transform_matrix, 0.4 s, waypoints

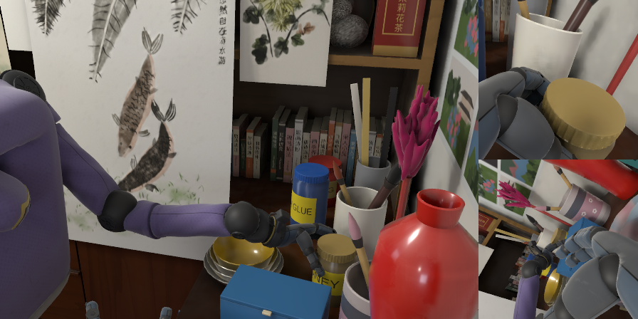R 441 -55 186, -24 95 17, 93 28 -24, 83, tips 17 -11 104, 26 92 107, 7 92 107. L 708 294 83, 77 -28 -57, -34 -94 1, 74, tips 16 9 105, 26 -81 106, 7 -81 106. Camera 704 -487 639, -22 89 -40, 97 24 1
right matrix: 0.275 0.930 -0.245 0.441 -0.103 0.282 0.954 -0.055 0.956 -0.237 0.173 0.186; gripper: 0.083; thumb: 0.017 -0.011 0.104; index: 0.026 0.092 0.107; middle: 0.007 0.092 0.107
left matrix: 0.541 -0.340 0.769 0.708 -0.191 -0.940 -0.281 0.294 0.819 0.005 -0.574 0.083; gripper: 0.074; thumb: 0.016 0.009 0.105; index: 0.026 -0.081 0.106; middle: 0.007 -0.081 0.106

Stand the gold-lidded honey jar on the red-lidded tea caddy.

right matrix: 0.274 0.930 -0.245 0.441 -0.103 0.282 0.954 -0.055 0.956 -0.237 0.173 0.186
left matrix: 0.544 -0.332 0.771 0.703 -0.187 -0.943 -0.274 0.298 0.818 0.005 -0.575 0.101; gripper: 0.056; thumb: 0.018 -0.022 0.108; index: 0.026 -0.057 0.103; middle: 0.007 -0.066 0.105
